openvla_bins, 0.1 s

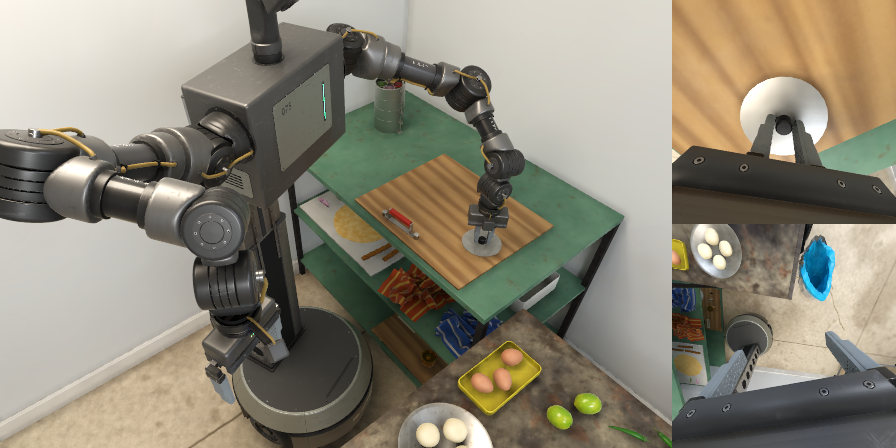R -131 220 783, 4 72 70, -52 61 -60, 110. L 455 45 1548, 4 72 70, 99 8 -14, 26. Base. Camera 1163, -4 -72 -70

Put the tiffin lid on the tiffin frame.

128 128 128 128 128 128 255 128 128 128 128 128 128 30 128 128 128
